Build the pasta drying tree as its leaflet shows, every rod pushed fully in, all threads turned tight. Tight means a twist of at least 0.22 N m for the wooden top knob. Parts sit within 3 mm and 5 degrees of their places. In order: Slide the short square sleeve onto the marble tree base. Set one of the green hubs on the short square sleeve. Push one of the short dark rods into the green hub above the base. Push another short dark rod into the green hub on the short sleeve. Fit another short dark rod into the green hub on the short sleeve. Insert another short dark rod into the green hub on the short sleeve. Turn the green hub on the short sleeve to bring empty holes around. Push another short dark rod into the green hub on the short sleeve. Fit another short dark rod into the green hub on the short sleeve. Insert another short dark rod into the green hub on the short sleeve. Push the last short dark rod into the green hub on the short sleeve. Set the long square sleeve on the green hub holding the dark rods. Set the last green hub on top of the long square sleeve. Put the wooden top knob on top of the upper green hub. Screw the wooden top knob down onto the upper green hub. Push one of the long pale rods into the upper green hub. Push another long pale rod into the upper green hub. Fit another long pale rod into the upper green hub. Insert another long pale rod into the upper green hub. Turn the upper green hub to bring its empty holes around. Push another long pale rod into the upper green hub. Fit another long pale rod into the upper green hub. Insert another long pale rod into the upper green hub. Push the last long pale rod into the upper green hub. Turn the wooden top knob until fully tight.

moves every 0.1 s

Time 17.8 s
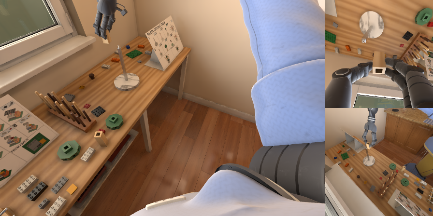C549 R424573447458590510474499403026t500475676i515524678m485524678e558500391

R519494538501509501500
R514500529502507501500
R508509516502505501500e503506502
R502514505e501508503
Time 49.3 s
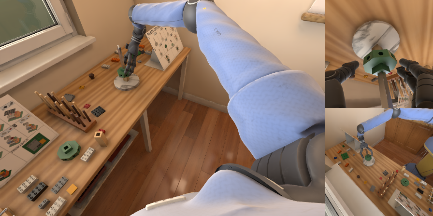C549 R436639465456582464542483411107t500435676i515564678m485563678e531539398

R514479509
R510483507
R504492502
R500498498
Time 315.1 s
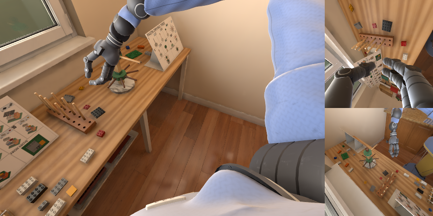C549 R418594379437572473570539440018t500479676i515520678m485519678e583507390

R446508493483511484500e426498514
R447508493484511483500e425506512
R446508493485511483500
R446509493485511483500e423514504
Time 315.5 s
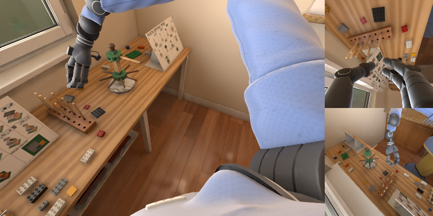C549 R398598377449578464566508425018t500479676i515520678m485519678e549508394

R447508493487512482500e424529503
R449508493488512482500e421537499
R452509492489511483500e422525491
R454510493491510483500e424511483
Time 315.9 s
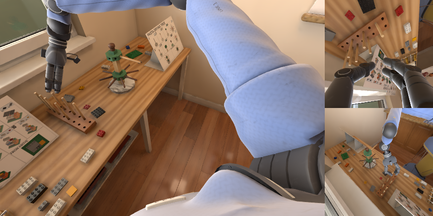C549 R374603374466582453547472417018t500479676i515520678m485519678e516519393

R463515494494508486500e434507481
R473522495496506490500
R485523498498504494500
R494520499
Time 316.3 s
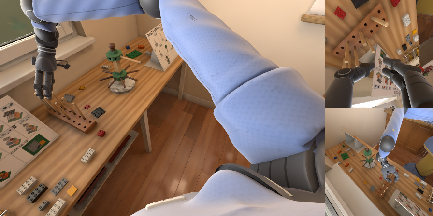C549 R364613373474583450536460416018t500479676i515520678m485519678e495523387

R499513500
R500507499
R500503498
hold
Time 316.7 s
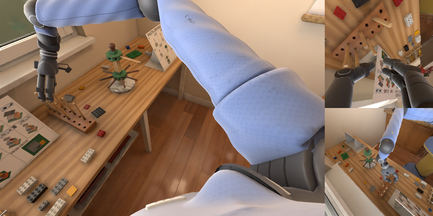C549 R364616373474583451536461415018t500479676i515520678m485519678e494525387

hold
hold
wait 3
R501505499
R502511499500501501500
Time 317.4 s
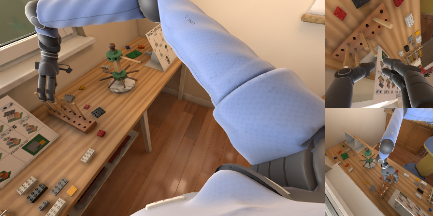C549 R364618373474583451536461415018t500479676i515520678m485519678e494526387

R501516498
R501518498500500500500
R500516498
R499511499
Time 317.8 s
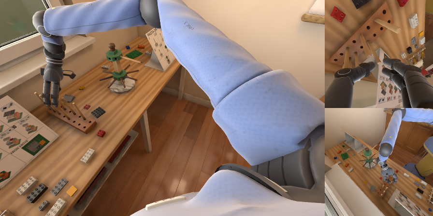C549 R364625373473583451536461415018t500479676i515520678m485519678e494531388

R499506499
R500503499
R500501499
hold
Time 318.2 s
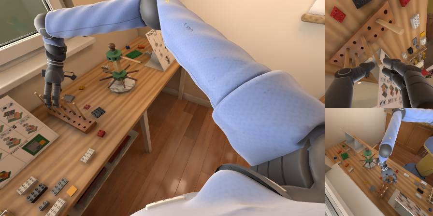C549 R364627373473583451536461415018t500479676i515520678m485519678e494532388

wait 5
Rt500504500i500495500m500495500
R499499498
Rt500504500i500495500
Rt500504500i500495500m500495500
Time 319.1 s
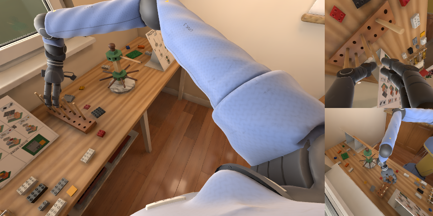C549 R364627373473583451536461415009t500483676i515515678m485515678e494532388

Rt500504500i500495500m500495500
Rt500504500i500495500m500495500
Rt500499500i500500499m500495500
Rt500502499i500497498m500499499
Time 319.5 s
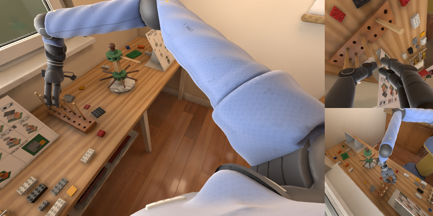C549 R364627373473583451536461415004t500485677i515513678m485509678e494532388

Rt500508497i500492497m500496498
Rt500514494i500488496m500492496
Rt500515493i500487495m500491496
Ri500486494
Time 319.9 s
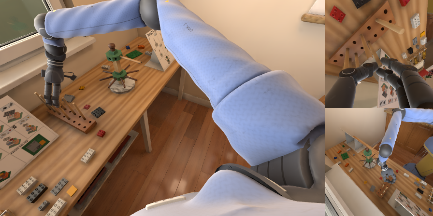C549 R364627373473583451536461415000t500489675i515513678m485502675e494532388

Rt500510496i500487495m500498499
Rt500505498i500490496m500502501
Rt500503499i500491497m500503502
hold
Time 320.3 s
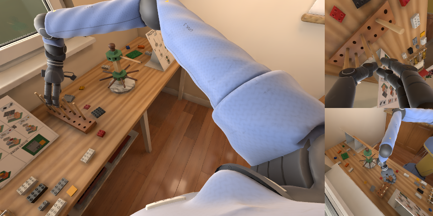C549 R364627373473583451536461415000t500488676i515513678m485504676e494532388

hold
Rt500505498i500492497m500501500
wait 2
Rt500502499i500496499
Rt500499500i500499500
Rt500498500i500501500m500501500
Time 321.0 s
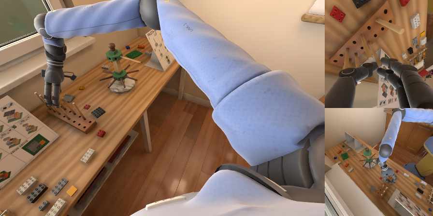C549 R364627373473583451536461415000t500487676i515513679m485505676e494532388

Rt500497500i500503499m500503500
Rt500497500i500504500m500505501
Rt500493500i500506500m500511501
Rt500495500i500505500m500510501
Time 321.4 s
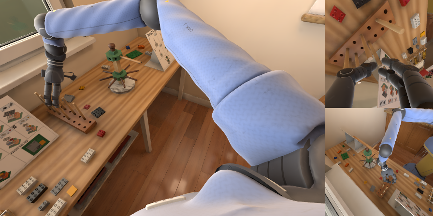C549 R364627373473583451536461415009t500482676i515517679m485510677e494532388

Ri500503499m500508501
Rm500505501
hold
hold
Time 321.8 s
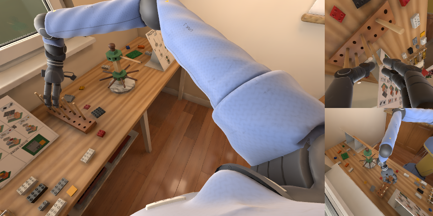C549 R364627373473583451536461415018t500479676i515520678m485519678e494532388

hold
R501499499t500504500i500496500m500496500
R501499500
Ri500496500m500496500
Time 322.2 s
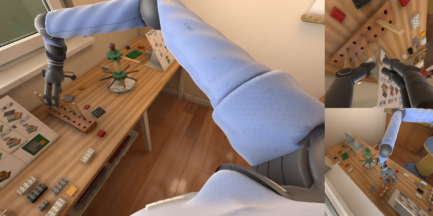C549 R365627373473583451536461415013t500482676i515518678m485517678e494532388

Rt500504500i500496500m500496500
Ri500496500m500496500
Rt500504500i500496500m500496500
Rt500504500i500495500m500495500
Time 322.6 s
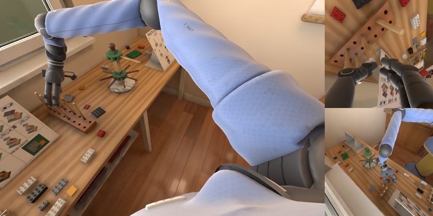C549 R364627373473583451536461415005t500485676i515514678m485512678e494532388

Rt500499500i500501500
Rt500499500i500499499m500499500
Rt500506498i500495498m500497499
Rt500512495i500490496m500494496
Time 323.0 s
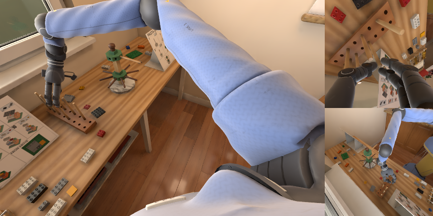C549 R364627373473583451536461415004t500485676i515514678m485509678e494532388

Rt500516493i500487495m500490495
Rt500513494
Ri500486495
R500497499m500497499
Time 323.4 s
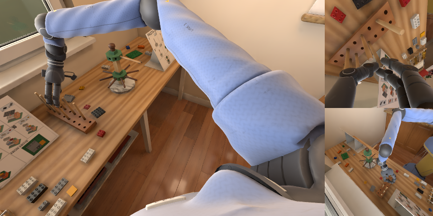C549 R364627373473583451536461415000t500490675i515514678m485502674e494532388

R500490499
R500482498i500485494
R500471498
R499461499
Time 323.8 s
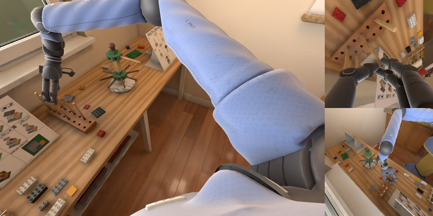C549 R365620373473583451536461415000t500489675i515513678m485502675e495528388

R499451499
R500445498
R503441499502499501500e503462492
R509443500505498502500
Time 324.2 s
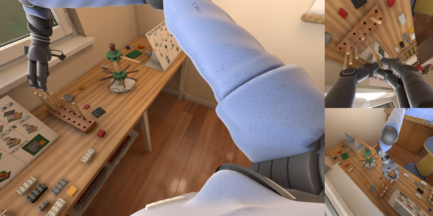C549 R365600373473583451536462415000t500489675i515513678m485502675e498514386

R522452503512496505500
R536464506519494507500
R544480508523492508500
R546496507525491507500
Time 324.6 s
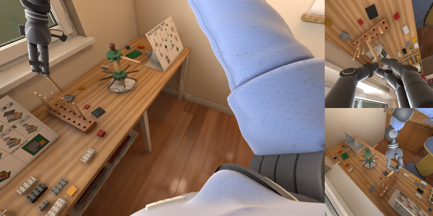C549 R379581377467590472546490412000t500489675i515513678m485502675e517498387

R546505507526491506500
R546507508527491504500e548477498
R547508508527491502500e542477495
R547509507527491501500e537481494
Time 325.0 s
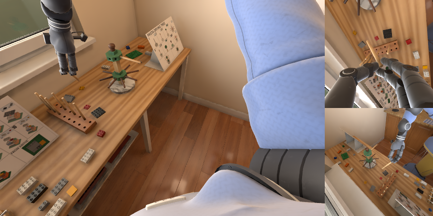C549 R397584381462592501556524421000t500489675i515513678m485502675e538488386

R547511507527491499500e532485494
R546512508527491498500e526487493
R546513508527492496500e518488493
R546515508527493495500e509490494
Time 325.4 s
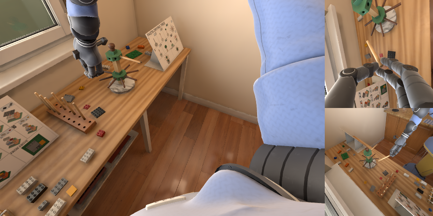C549 R420590386460584537566554448000t500489675i515513678m485502675e550481383

R546516508528494494500e501492496
R545518508527495492500e490494497
R542519509526496491500e477496498
R537520511524497491500e465499499
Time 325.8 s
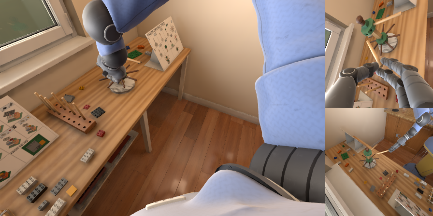C549 R438596390462570561574562475000t500489675i515513678m485502675e548478382

R525521514518498493500
R512522517512500495500
R503519517507501497500t500510496i500484493m500497499
R497513513
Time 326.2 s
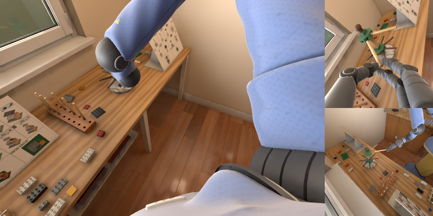C549 R447607398466556575580559493000t500489675i515513678m485502675e538483384

R496507508501501499500
R497503503
R498501500
hold
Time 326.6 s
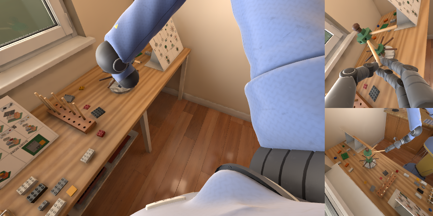C549 R446609401467556576581559493000t500489675i515513678m485502675e537486385

hold
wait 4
R499498499
R497498501501500500500
R495499502
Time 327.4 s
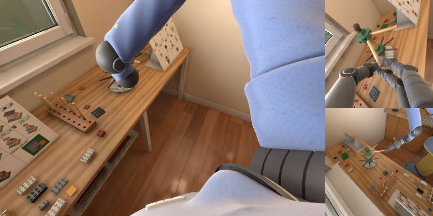C549 R446609402467556576581559492000t500489675i515513678m485502675e536486385

R495499502502501501500
R496499502
R496499502
R497498503501500501500
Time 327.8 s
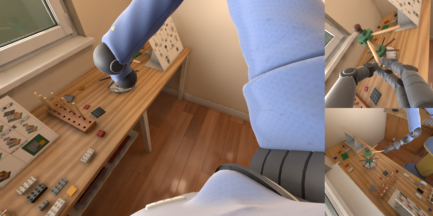C549 R444609404467554577580559493000t500489675i515513678m485502675e534487385

R497498503
R497499502
R498499501
R498499501
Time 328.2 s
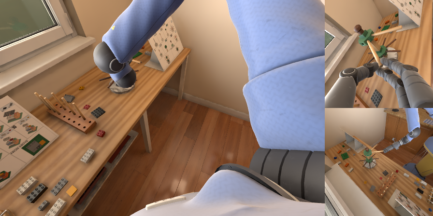C549 R443609405466553578580560493000t500489675i515513678m485502675e535487386

R499499501
R499499501
R498499500
R498499500e500499499
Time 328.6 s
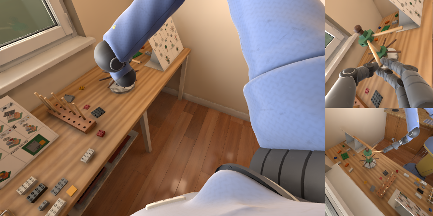C549 R443609406466553578580560493000t500489675i515513678m485502675e536488386

R498498500e500500499
R498498501e505505502
R499499503
R499499504
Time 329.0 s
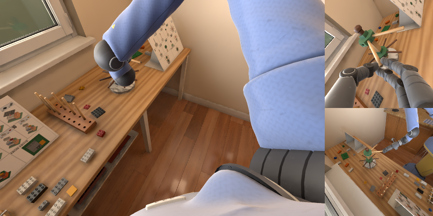C549 R442609408467553578580560493000t500489675i515513678m485502675e536488386

R497498503
R496498502
R497499502
R498499503
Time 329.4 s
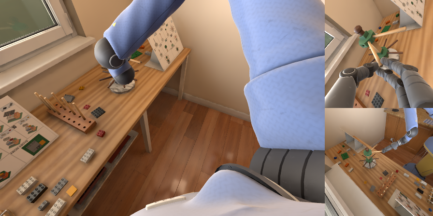C549 R441609410467553578580560493000t500489675i515513678m485502675e538489387

R498499503
R498498503
R497498503
R499499498i500483493
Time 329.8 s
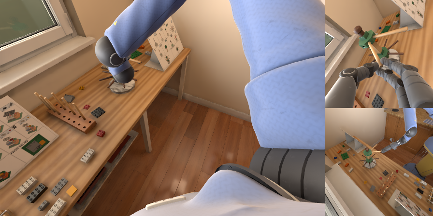C549 R441609411467553578580560493000t500490675i515513678m485502675e539489387

R500499498
hold
hold
hold
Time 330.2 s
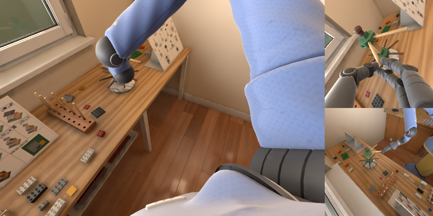C549 R441609411466553578580560493000t500490675i515513678m485502675e539489387

hold
Ri500484493
Rt500505498i500492497m500498499
R499498498t500499500i500500501m500501500
Rt500498500i500502500m500502500
Rt500497500i500503499m500503500
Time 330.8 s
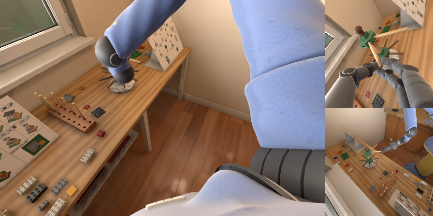C549 R441609411466553578580560493000t500488676i515515679m485503675e539489387

Rt500496500i500503499m500504500
Rt500493500i500506499m500511501
Ri500504500m500512502
Rt500495501i500502500m500511503
